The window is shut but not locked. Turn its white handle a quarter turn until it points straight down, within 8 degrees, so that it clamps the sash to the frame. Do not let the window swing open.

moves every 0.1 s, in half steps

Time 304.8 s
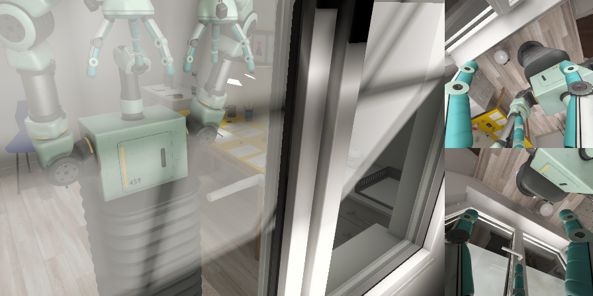C523 R458524418500600500581500558142t500418647i571541647m429541647e401504432 L499527451500600500419500442142t500582647i571459647m429459647e513506508

R498498503t500501500i499500500m501500500 L498498503
R499502502497496501500t500509500i492496500m508496500
R503506499491490503500t500512500i490494500m510494500
R506512495482482505500t500511500i491494500m509494500
R512516493477476506500t500507499i491495499m509495499
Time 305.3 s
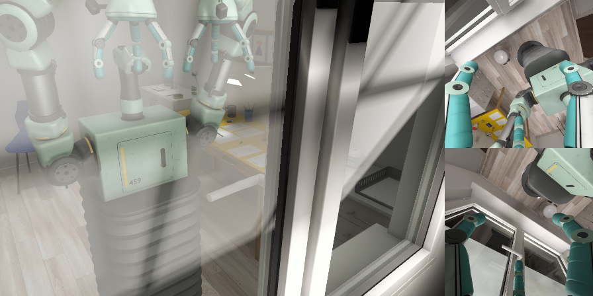C523 R459526417498600492576506564121t500431647i560534647m440534647e401504432 L499527451500600500419500442142t500582647i571459647m429459647e513506508

R513520492474472506500t500506500i491495500m509495500
R516522491473470508500t500505500i491495500m509495500
R514522490471470507500t500506500i490494500m510494500 L497498501
R515520488471470507500t500507500i490494500m510494500
R515520486472472505500t500508500i490494500m510494500
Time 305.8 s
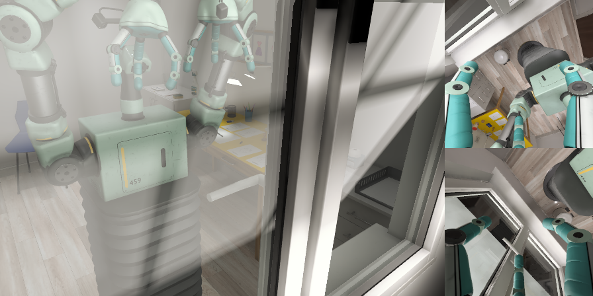C523 R463531414497595469558527577092t500441647i545526647m455526647e401504431 L499527451500600500419500442142t500582647i571459647m429459647e513506508

R516520484473472508500t500508500i490494500m510494500
R516522484473470508500t500508500i490494500m510494500
R518522484473470508500t500508500i490494500m510494500
R517522482474470506500t500509500i495497500m505497500e501510470
R518522481472470505500t500512500i496498500m504498500e505510465
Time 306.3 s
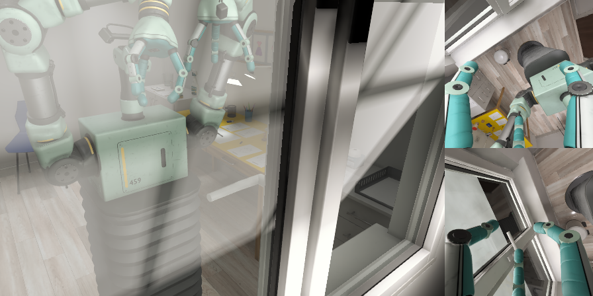C523 R468536409501586448536548580064t500455647i532519647m468519647e401505428 L499527451500600500419500442142t500582647i571459647m429459647e513506508

R517522478471470507500t500512500e504512462
R519522476471470507500t500503499i493496498m507496498e509512462
R519522476473470508500t500509497i485491495m515491495e507514461
R520522475473470508500t500504499i497498499m503498499
R520522475473470508500t500509499i495497499m505497499
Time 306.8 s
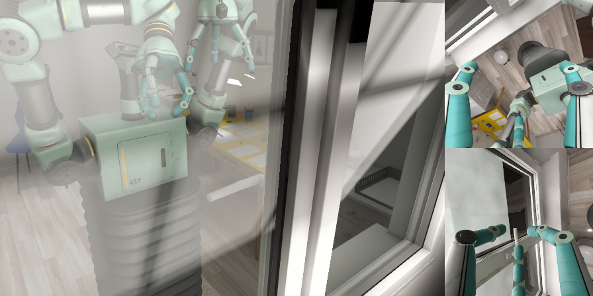C523 R473542402511572431513567573040t500467645i523513644m477513644e401507420 L499527451500600500419500442142t500582647i571459647m429459647e513506508

R521520473471472507500t500498502i508505503m492505503
R522520471471472507500
R522522471473470508500
R523522470473470508500
R524522468474470506500
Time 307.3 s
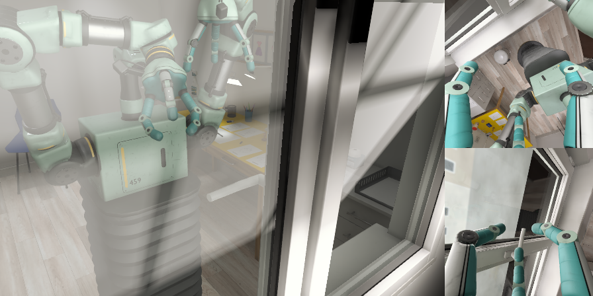C523 R480547394525556421492583556052t500465647i529517647m471517647e401510414 L499527451500600500419500442142t500582647i571459647m429459647e513506508

R525522466474470506500
R524522465473470508500
R525522464471470507500
R526522462471470507500
R528522463471470507500
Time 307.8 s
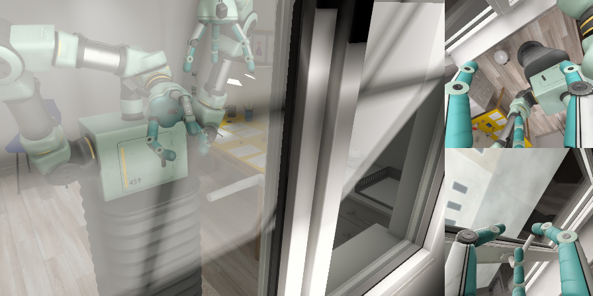C523 R487552385542539418476592531052t500465647i529517647m471517647e400514405 L499527451500600500419500442142t500582647i571459647m429459647e513506508

R527520460473470508500
R525518464476474508500e492524466
R521516469479478505500e492520473
R512510482486484503500e495512482
R504504493e499508487
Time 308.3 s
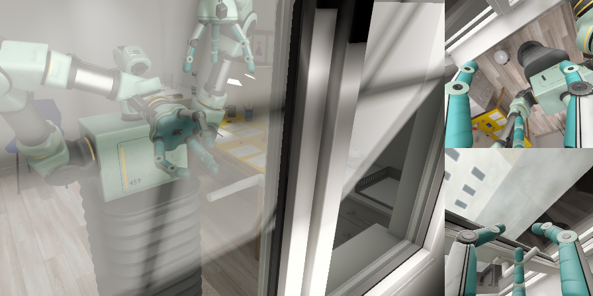C523 R493556378556528422467594511052t500465647i529517647m471517647e398519399 L499527450500600500419500442142t500582647i571459647m429459647e513506508

R500498500497498501500
hold
hold
hold
hold
R498496503
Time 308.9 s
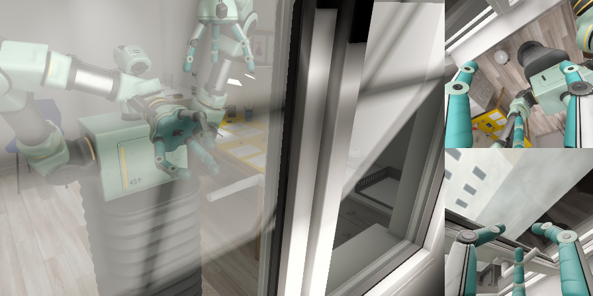C523 R493556378556528422467594510052t500465647i529517647m471517647e398519398 L499527451500600500419500442142t500582647i571459647m429459647e513506508

R497494505
hold
hold
hold
R500498500t500501500i499499500m501499500
R508502488t500510500i491495500m509495500
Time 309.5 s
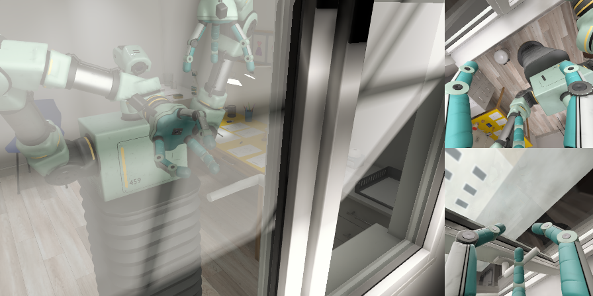C523 R493556378556528422467594510052t500466647i529517647m471517647e398519398 L499527451500600500419500442142t500582647i571459647m429459647e513506508

R517510475t500513500i489493500m511493500
R522520467t500513500i489493500m511493500
R522530467t500503499i496497498m504497498
R516536477501500498500t500511495i486492493m514492493
R509540487502500497500t500502499i497499499m503499499
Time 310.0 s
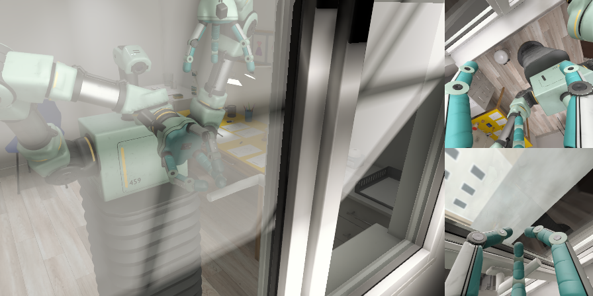C523 R498561371556528422467594510020t500481645i515508645m485508645e402523393 L499527450500600500419500442142t500582647i571459647m429459647e513506508

R498544496508504488500t500510497i488494495m512494495
R493548500513508480500t500515493i482490489m518490489
R492556502519512476500t500520489i477486483m523488483
R494566498522512474500t500513494i486492491m515497492e528534473
R498578499524512475500t500508497i495498498m507505498
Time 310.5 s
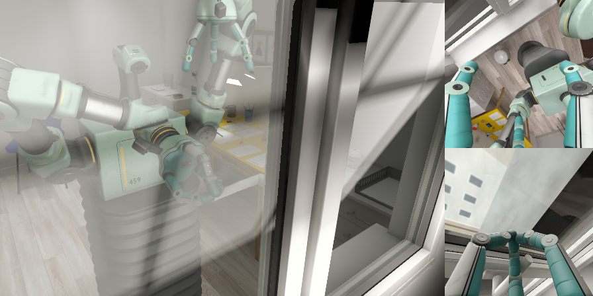C523 R497570371556528422485596523000t500487644i502500639m493493639e406529388 L498527451500600500419500442142t500582647i571459647m429459647e513506508

R503582502526512476500t500503499i504503503m501511502
R510578507526514476500t500496502i514508508m489518508e542536478
R513576509526514476500m487521508e544524491
R520572513527514477500m486525509e547516498
R525570517527512477500i503502501m486529509e549514502
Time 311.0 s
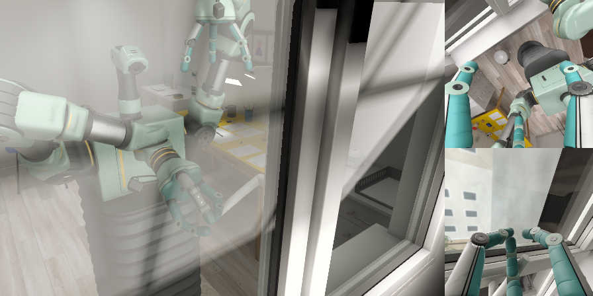C523 R496584372556533424512587547017t500481647i514508646m489490641e410536383 L497527450500600500419500442142t500582647i571459647m429459647e513507507

R533568520526510479500m487531509e552518499
R538566523528510480500t500501500m486533509e550522498
R544560528528510480500m486535508e551526496
R546556531530508481500t500501499m486535507e548530494
R550552534530506481500t500501500m486534506e547530495
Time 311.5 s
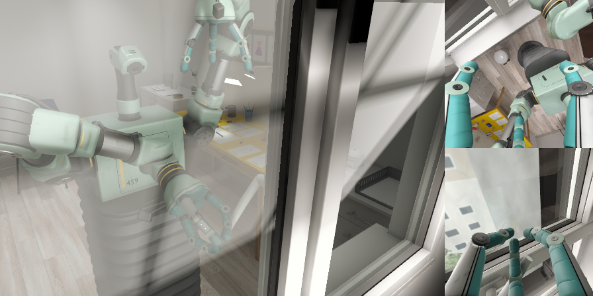C523 R501596375559541430533567567015t500483647i514508646m487499645e416542380 L498527450500600500419500442142t500582647i571459647m429459647e513507508

R550548536530506481500t500501500m487533505e544528496
R552542540531506480500t500501500m486532504e542530495
R556538543531504480500m488532503e539530495
R558532547530502481500m489532502e538528497
R560526548530500481500e536524500
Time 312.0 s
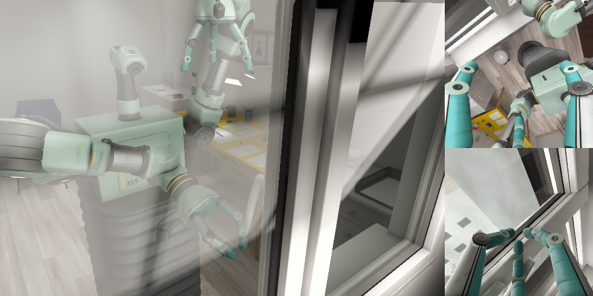C523 R508604381566546441547536581017t500484647i514508646m485508647e421550377 L498527450500600500419500442142t500582647i571459647m429459647e514507508

R556518545525500485500e532516502
R550512541517498490500e529506507
R545506538508498496500m489526501e531502511
R541500535m489525501e533494515
R538498533m490524501
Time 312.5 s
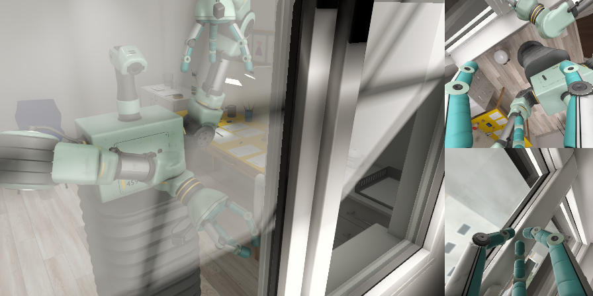C523 R514608386572547449550516585017t500484647i514508646m486510647e424553376 L498527450500600500419500442142t500582647i571459647m429459647e514507509

R539496531
hold
hold
Rm487529503
Rm486530503
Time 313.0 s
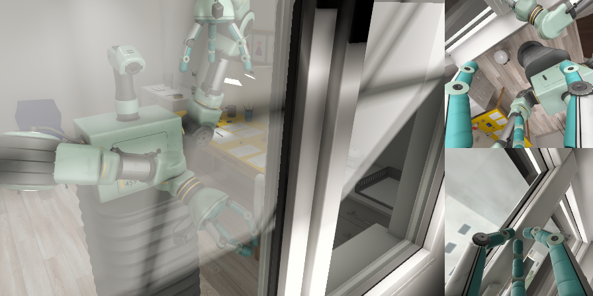C523 R515607387573546449550515585014t500484647i514508646m489505645e426553376 L497527450500600500419500442142t500582647i571459647m429459647e514507509

hold
R525496524495498511500t500492500i507504500m477537501
R509492518499498516500t500488500i511506500m471540499
R487482520504498519500m469541498
R464464531508498520500m472538498
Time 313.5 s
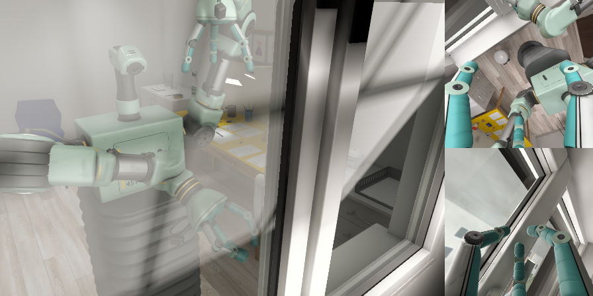C523 R513608386570552451549514586035t500473647i523513646m481514646e422553375 L499527449500600500419500442142t500582647i571459647m429459647e514507509

R449446547511498520500t500498500e444448511
R441438559510498517500e446442519
R441436562510498514500m487524498e454446522
R441442554511502512500m500499501e458454520
R447448546510502510500m514478503e465460520
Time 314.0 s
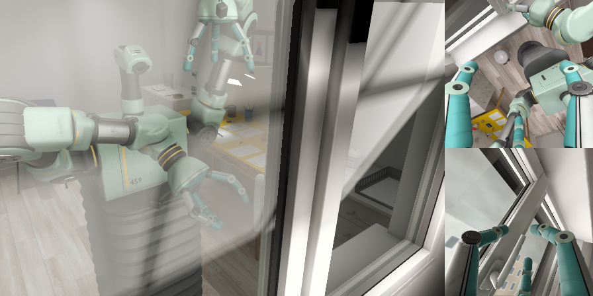C523 R500596398565564458547511588062t500471647i525514646m460544645e410542378 L499527452500600500419500442142t500582647i571459647m429459647e513506508

R457456538509500508500m516474502e475466519
R470468530m512481500
Rm505488499
R497492512502500501500
R503496509
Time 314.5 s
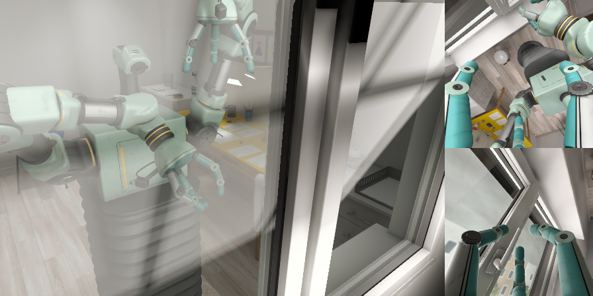C523 R493590403562568460547508588042t500471647i525514646m475515646e406536381 L499527450500600500419500442142t500582647i571459647m429459647e513506507

hold
hold
hold
R497498501
hold
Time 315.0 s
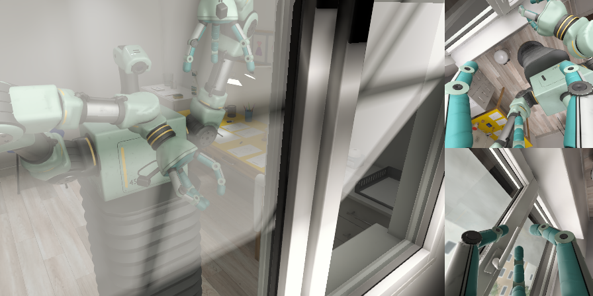C523 R494590404562568461547508588042t500471647i525514646m475515646e406536382 L499527451500600500419500442142t500582647i571459647m429459647e513506508

hold
hold
hold
hold
hold
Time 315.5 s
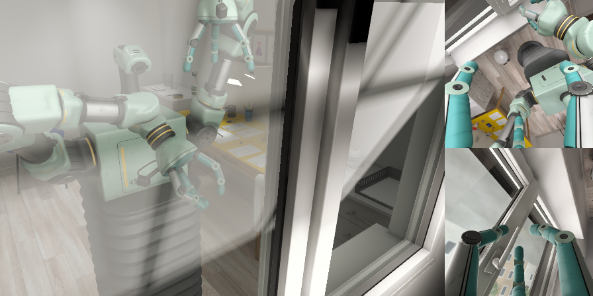C523 R494590404562568461547508588042t500471647i525514646m475515646e406536382 L499527451500600500419500442142t500582647i571459647m429459647e513506508

hold
hold
